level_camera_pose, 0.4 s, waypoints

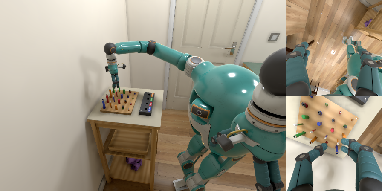R -192 486 869, 1 100 1, 34 1 -94, 34, tips 0 -26 146, 12 25 147, -12 25 147. L 203 322 186, 0 100 0, -26 0 97, 126, tips 0 75 145, 12 -74 147, -12 -74 147. Base. Camera 1525, 0 55 83, 100 1 0
R452622467501600501534501406034t500500500i500500500m500500500 L551581297500600500474500597126t500500500i500500500m500500500 B500500500

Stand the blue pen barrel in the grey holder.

R449620466501600501534501406035 L551580297
